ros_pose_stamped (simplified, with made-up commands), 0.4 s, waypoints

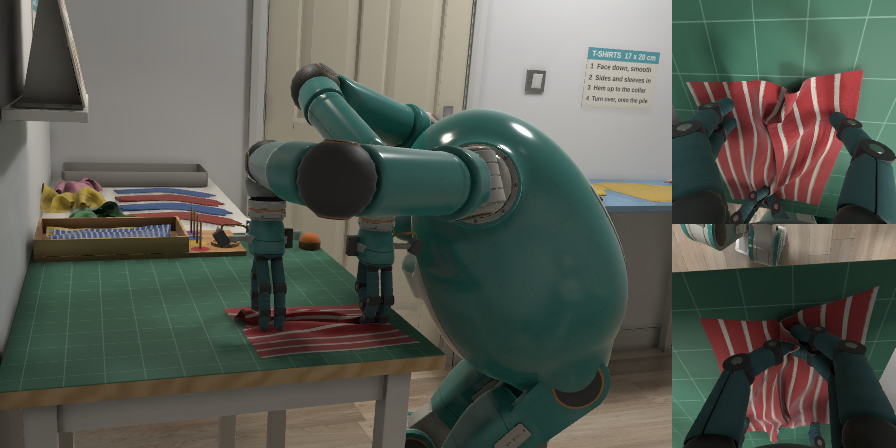R 225 204 16, 2 1 -100, -33 94 1, 0, tips 0 3 142, 12 15 144, -12 14 145. L 393 240 24, -2 12 -99, 29 -95 -12, 106, tips 0 61 146, 12 -62 147, -12 -63 147. Base. Camera 294 1308 412, -1 -98 -22, -100 -1 6
right_pose: {position: {x: 0.2253, y: 0.2040, z: 0.0156}, orientation: {x: -0.166, y: 0.986, z: 0.005, w: 0.010}}
right_gripper: {position: 0.0000}
right_thumb: {thumb_x: 0.0000, thumb_y: 0.0030, thumb_z: 0.1420}
right_index: {index_x: 0.0115, index_y: 0.0148, index_z: 0.1443}
right_middle: {middle_x: -0.0115, middle_y: 0.0140, middle_z: 0.1451}
left_pose: {position: {x: 0.3928, y: 0.2398, z: 0.0243}, orientation: {x: -0.988, y: -0.145, z: -0.001, w: 0.060}}
left_gripper: {position: 0.1062}
left_thumb: {thumb_x: 0.0000, thumb_y: 0.0607, thumb_z: 0.1463}
left_index: {index_x: 0.0115, index_y: -0.0624, index_z: 0.1470}
left_middle: {middle_x: -0.0115, middle_y: -0.0629, middle_z: 0.1470}
base: {forward: 0.0000, left: 0.0000, turn_left: 0.000}

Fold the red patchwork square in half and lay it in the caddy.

right_pose: {position: {x: 0.2258, y: 0.2031, z: 0.0156}, orientation: {x: -0.161, y: 0.987, z: 0.004, w: 0.009}}
right_gripper: {position: 0.0003}
right_thumb: {thumb_x: 0.0000, thumb_y: 0.0198, thumb_z: 0.1310}
right_index: {index_x: 0.0115, index_y: 0.0027, index_z: 0.1398}
right_middle: {middle_x: -0.0115, middle_y: -0.0032, middle_z: 0.1385}
left_pose: {position: {x: 0.3975, y: 0.2269, z: 0.0222}, orientation: {x: -0.987, y: -0.144, z: 0.000, w: 0.065}}
left_gripper: {position: 0.1158}
left_thumb: {thumb_x: 0.0000, thumb_y: 0.0702, thumb_z: 0.1441}
left_index: {index_x: 0.0115, index_y: -0.0621, index_z: 0.1467}
left_middle: {middle_x: -0.0115, middle_y: -0.0633, middle_z: 0.1469}
base: {forward: -0.0001, left: -0.0004, turn_left: 0.001}
